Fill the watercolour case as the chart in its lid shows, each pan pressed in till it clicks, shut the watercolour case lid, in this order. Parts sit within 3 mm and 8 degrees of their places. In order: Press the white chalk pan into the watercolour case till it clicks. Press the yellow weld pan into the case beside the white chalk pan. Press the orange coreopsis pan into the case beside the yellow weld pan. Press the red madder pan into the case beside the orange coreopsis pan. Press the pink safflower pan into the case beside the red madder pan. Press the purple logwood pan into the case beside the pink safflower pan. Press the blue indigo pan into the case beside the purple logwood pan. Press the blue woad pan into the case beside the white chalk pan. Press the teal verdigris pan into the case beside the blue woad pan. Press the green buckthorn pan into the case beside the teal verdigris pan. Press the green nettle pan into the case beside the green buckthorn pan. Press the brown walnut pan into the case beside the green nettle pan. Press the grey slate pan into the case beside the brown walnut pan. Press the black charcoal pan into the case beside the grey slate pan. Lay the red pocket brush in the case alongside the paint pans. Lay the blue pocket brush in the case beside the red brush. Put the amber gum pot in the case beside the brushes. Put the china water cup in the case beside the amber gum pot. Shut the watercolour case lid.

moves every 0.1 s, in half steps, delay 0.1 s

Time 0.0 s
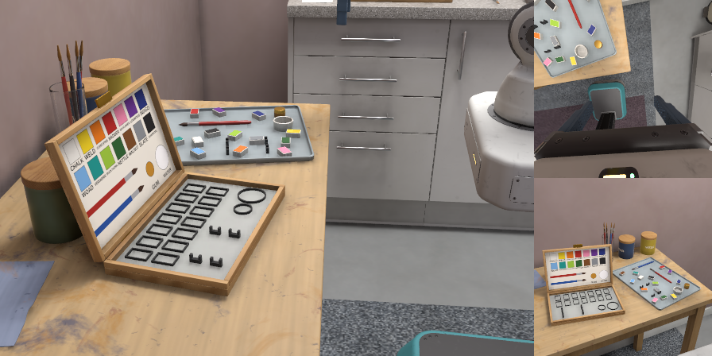C527 R538586604500600500518500598110e599479551

hold
B504500500
B513500500
B525500500
B534500500
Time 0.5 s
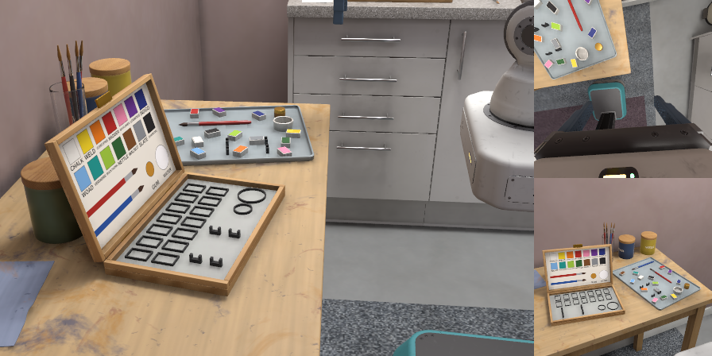C527 R535586604499600500518500598110e596479552

B537500500
B536500500
B531500501
B521500501
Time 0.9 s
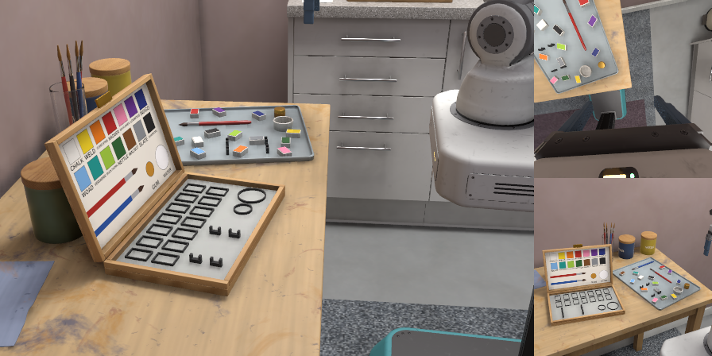C527 R520586607500600500518500598110e582479554

hold
hold
hold
hold
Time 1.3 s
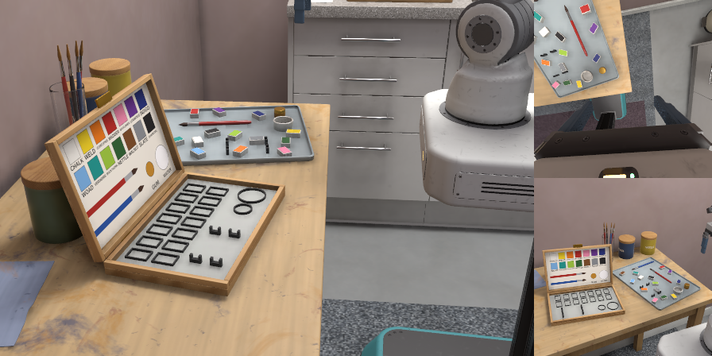C527 R516586607499600500518500598110e576479555

hold
hold
hold
hold
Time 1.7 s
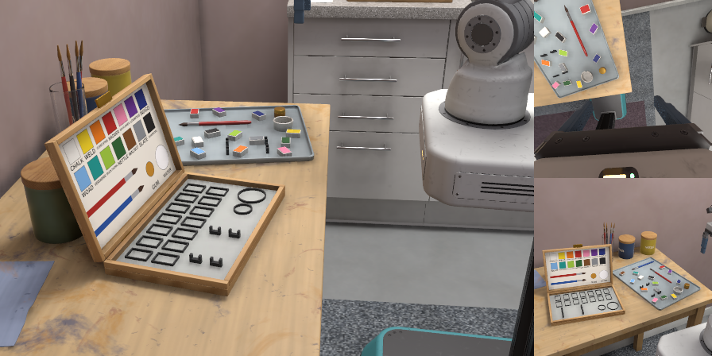C527 R516586607499600500518500598110e576479555

R489508488500502500460 B500500500
R475518475501504498460
R455532455501516498460
R438544440500530500500
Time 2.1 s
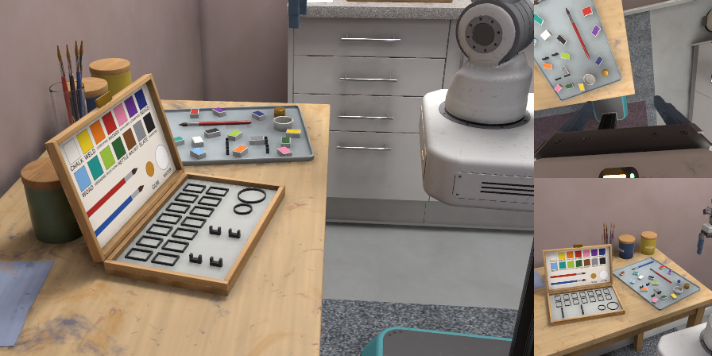C527 R512588604500600500521499598106e575479555

R425554427499542502460
R419558419499552502460
R415560417500558500460
R414560416500558500460
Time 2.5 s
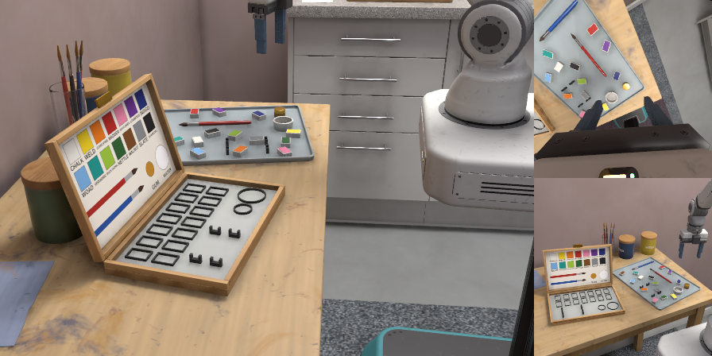C527 R496600588500600500552500586070e563483555

R412562414499558502461
R414562416499558502500
R414562416501558503500
R415562417501556503500
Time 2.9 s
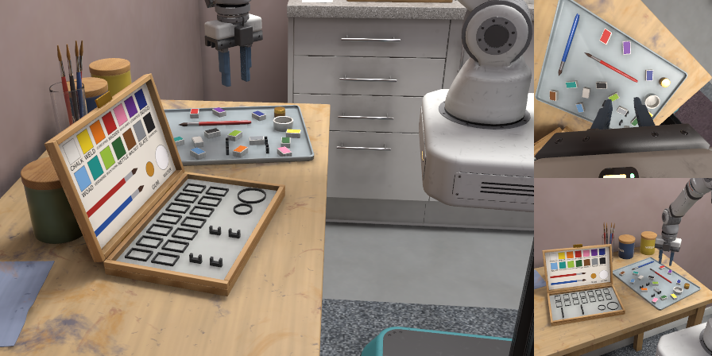C527 R478613570501600500583499556034e546491552

R423560424499544502500
R435558438499530502500
R459550460
R479540480499504502500
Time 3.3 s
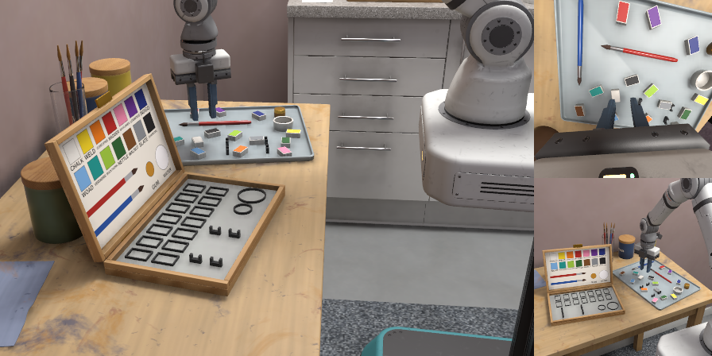C527 R463626555500600500595499531026e531502546

R493520493
hold
hold
R500500500
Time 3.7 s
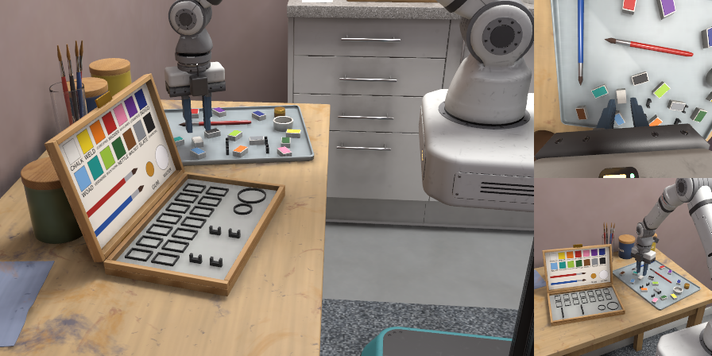C527 R462630553500600500595500530026e527506545

hold
R496504502
R496506502
R496514502
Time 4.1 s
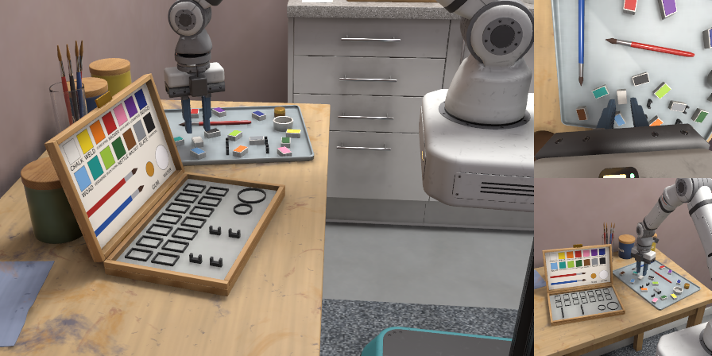C527 R461631553500600500595500530026e527506545

R497522501
R499526502
R500524500
R500516500
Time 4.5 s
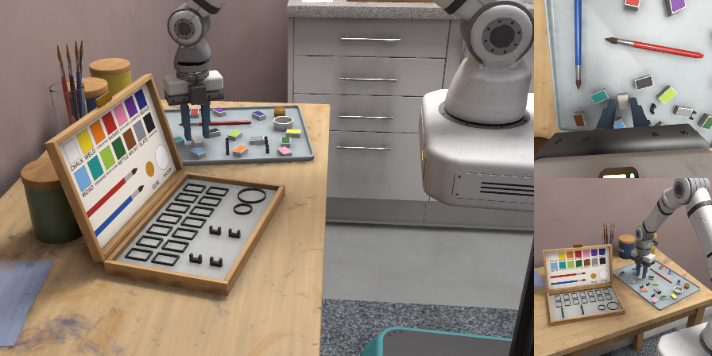C527 R460635554500600500595500530026e524509546

hold
hold
hold
hold
R502498501500500500474
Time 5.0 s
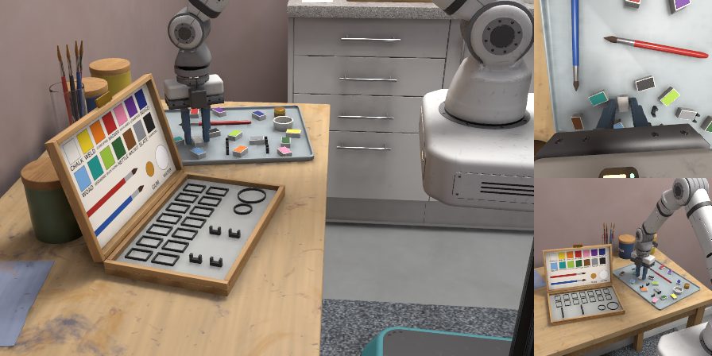C527 R460637554500600500595500530026e523510546

hold
hold
R501500498
R501498498
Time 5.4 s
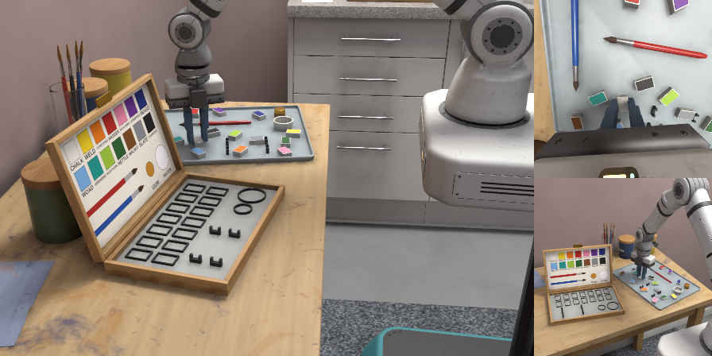C527 R461637554500600500595500530018e523510546

R500484500
R502466497
R519450481500492500500
R537444459500484500500
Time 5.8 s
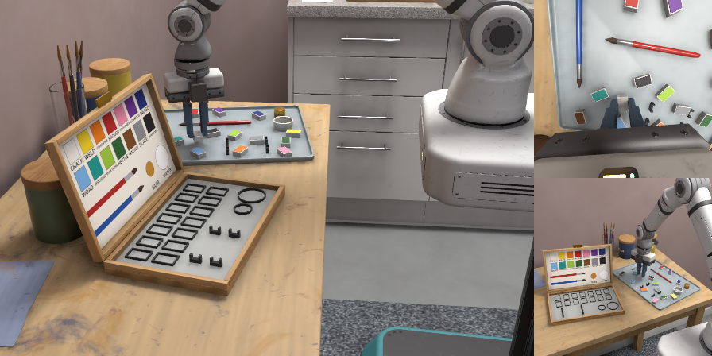C527 R461632553500600500595500531018e525508545

R560458434500468500500
R573478413501452498500
R561492394501446498500
R536498381498444499500
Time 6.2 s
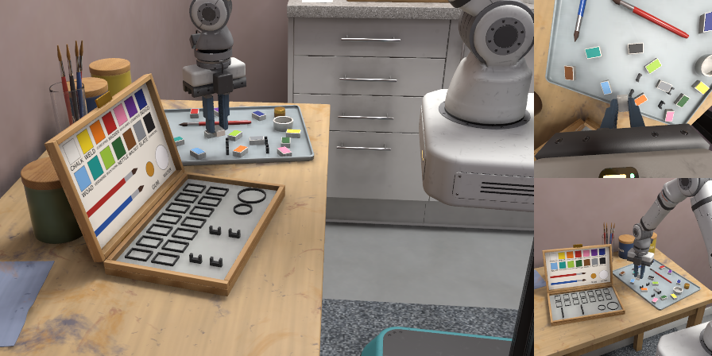C527 R474625538500600501583500555018e535498538

R506500377498444499500
R481500375498446499500
R463500378498446499500
R455502380500446500500
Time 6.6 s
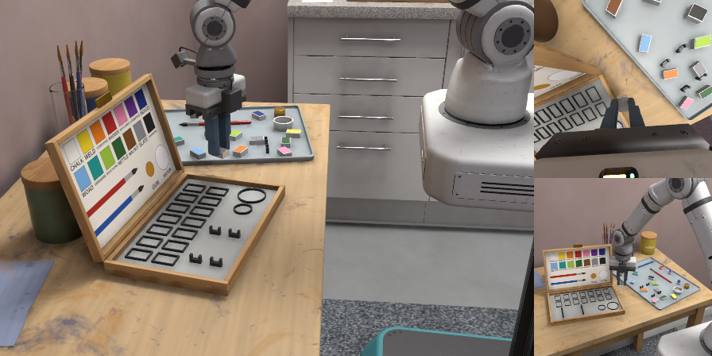C527 R474624511500600500554499584018e537497525

R449500381500458500500
R446500382499474502500
R447500385497488501500
R448500383
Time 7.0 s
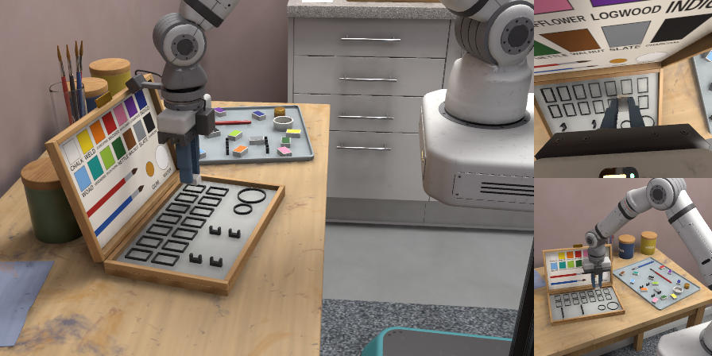C527 R464624486500600501530499595018e531505512

R448500383
R447502385
R454506396
R461510412
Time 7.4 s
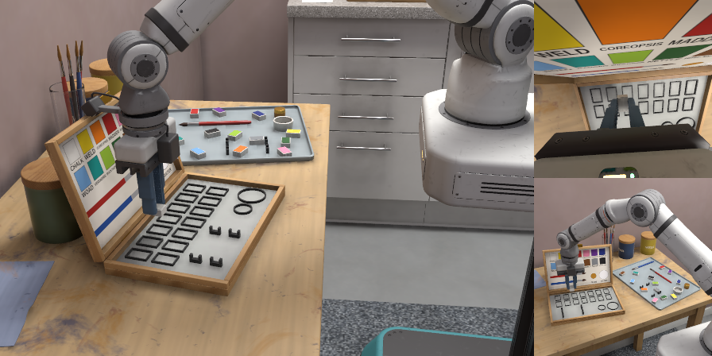C527 R453625461501600500529500596018e525518499

R473518441
R484522469
R493516489
hold
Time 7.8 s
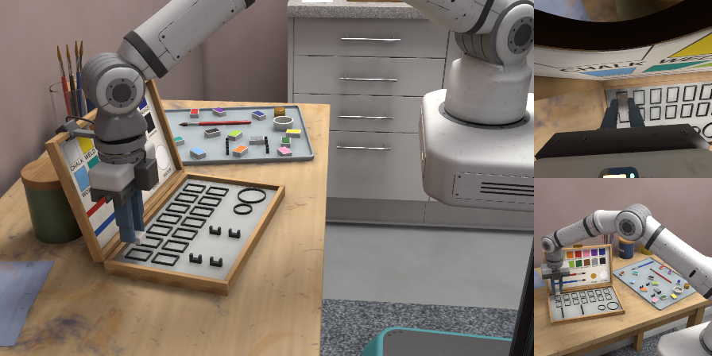C527 R448629450500600500530500596018e521529492

hold
hold
R504502500
R510506499500498500500
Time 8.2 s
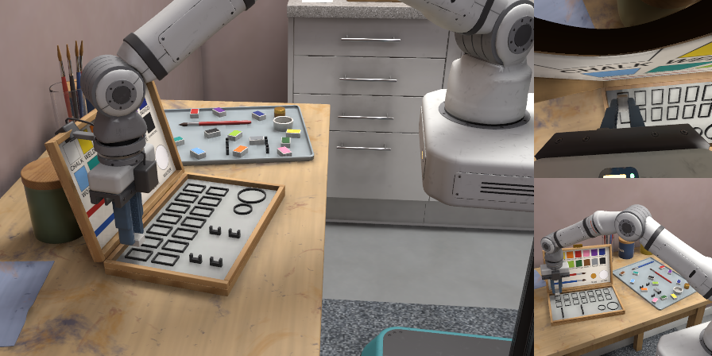C527 R448629450500600500530500596018e521530491

R510516499
R507522500
R504522500
R501518498
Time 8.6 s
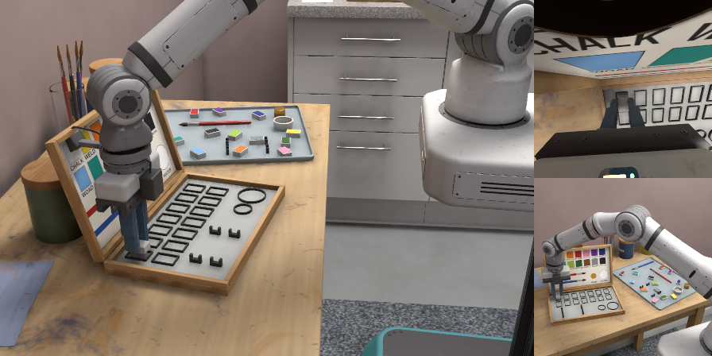C527 R449632450500600500529500596018e521530491

R500520500
R502526501
R502532501
R502542501
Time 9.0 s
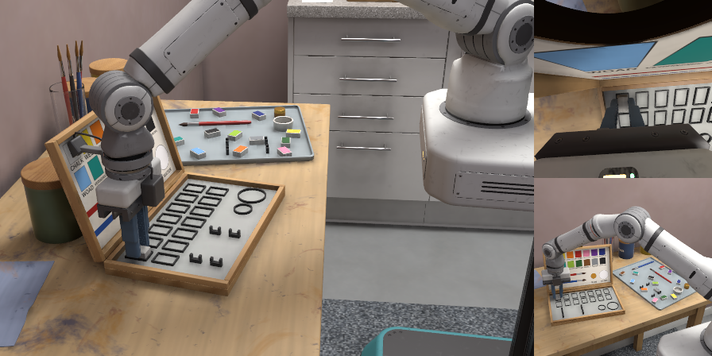C527 R449634449499600499529501596018e520532491

hold
R502538501
R502522501
R502506501
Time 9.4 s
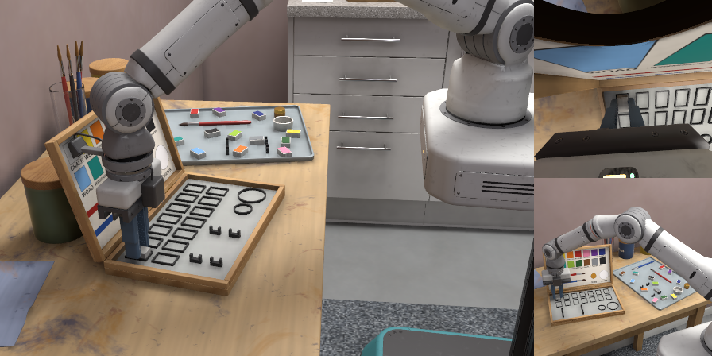C527 R449635449499600499529501596018e520532490

R502502501
hold
hold
R502502501501500498510
R502502501501500498508
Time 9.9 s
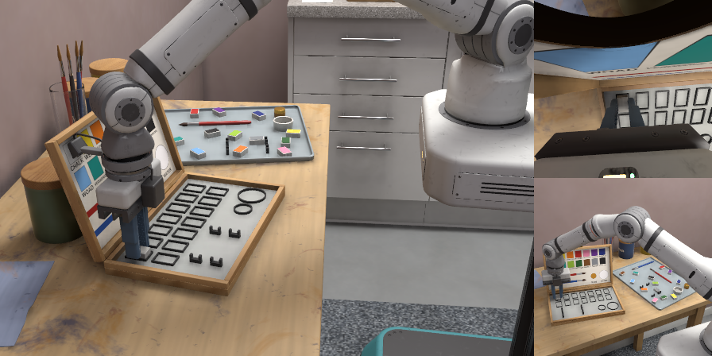C527 R449635449499600499529501596018e520531491

hold
hold
R500490500
R500474500
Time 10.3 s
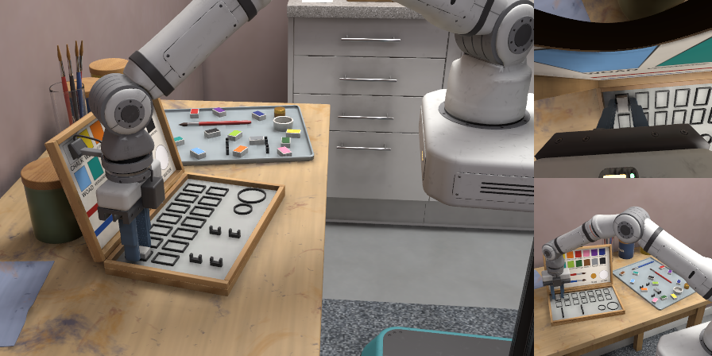C527 R449635450500600500529500596026e520532491

R508458514
R522450540
R538456571500498500500
R553474597
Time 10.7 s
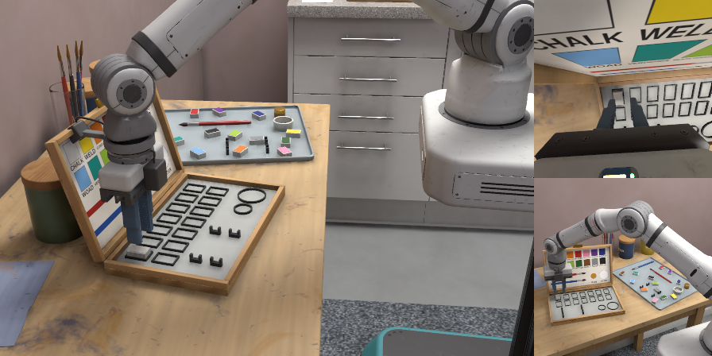C527 R451628453500600500529500596026e523525493

R559490610501496498500
R561496614501496498500
R561498614500496500500
R564498613500496500500
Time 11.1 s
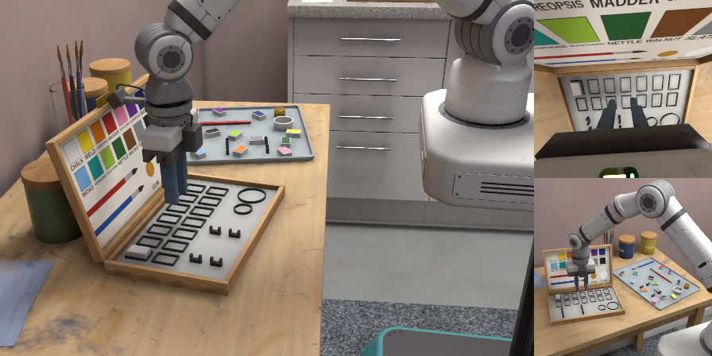C527 R461624472500600500527500596026e530508505

R564498613501494498500
R561500614501494498500
R561500614
R561500614503496499500
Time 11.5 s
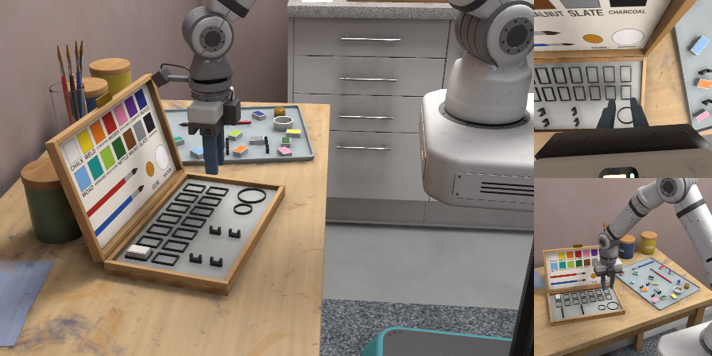C527 R476624500500600499523501597026e537498518

R562500612503494499500
R562500612
R561498614500496500500
R561498614500494500500
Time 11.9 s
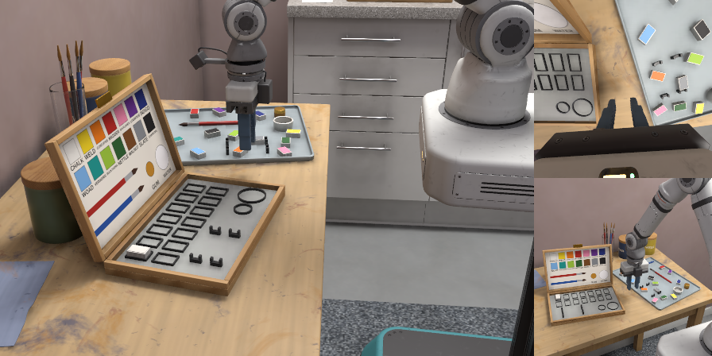C527 R489624524500600500520500598026e544491530

R560500612
R560502612501496498500
R557508606
R551516593
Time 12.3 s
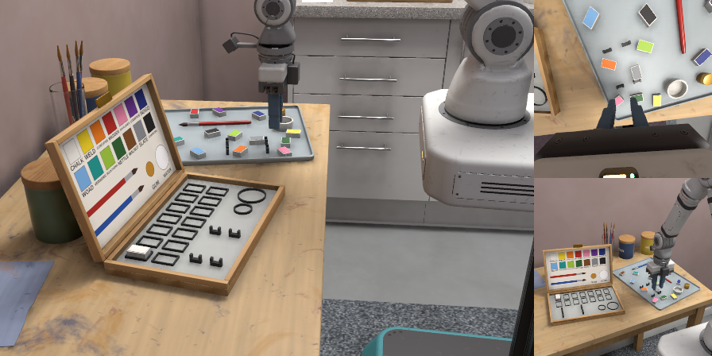C527 R502624548500600499516501599026e551487542

R536526567503498499500
R516534536
R504530512
hold
